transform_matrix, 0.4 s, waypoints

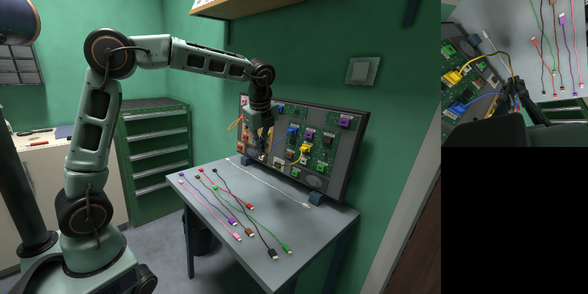R 559 -138 213, 34 12 -93, -89 36 -28, 2. Base. Camera -14 -516 488, 65 67 -37, 72 -69 2
matrix: -0.298 -0.891 0.343 0.559 -0.927 0.356 0.121 -0.138 -0.230 -0.282 -0.931 0.213; gripper: 0.002
base: 0.000 0.000 0.000

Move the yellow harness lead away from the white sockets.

matrix: -0.299 -0.895 0.332 0.559 -0.927 0.355 0.121 -0.138 -0.226 -0.272 -0.935 0.217; gripper: 0.000
